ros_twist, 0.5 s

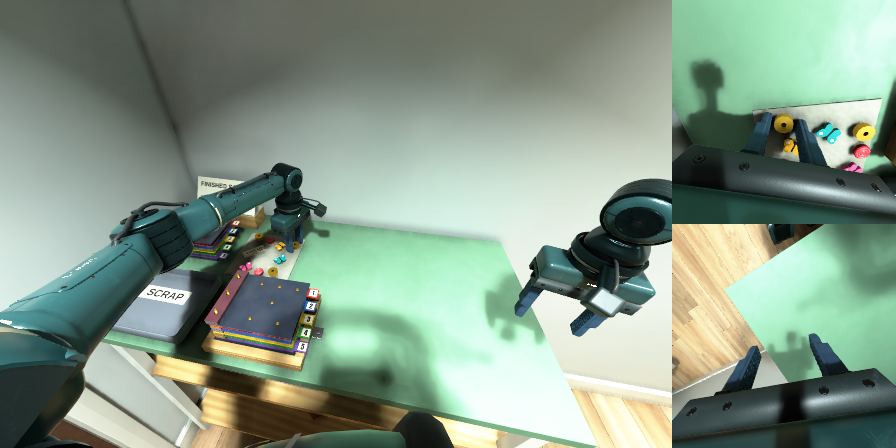R 434 -240 938, 1 0 -100, 16 99 0, 68. L 598 292 819, -1 0 -100, -97 23 1, 34. Base. Camera 112 25 1308, 76 22 -61, 28 -96 0

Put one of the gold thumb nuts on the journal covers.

right_twist: {linear: {x: 0.000, y: 0.000, z: 0.000}, angular: {x: 0.00, y: 0.00, z: 0.00}}
right_gripper: {position: 0.068}
left_twist: {linear: {x: 0.000, y: 0.001, z: -0.002}, angular: {x: 0.00, y: 0.00, z: 0.00}}
left_gripper: {position: 0.020}
cmd_vel: {linear: {x: 0.000, y: 0.000}, angular: {z: 0.000}}
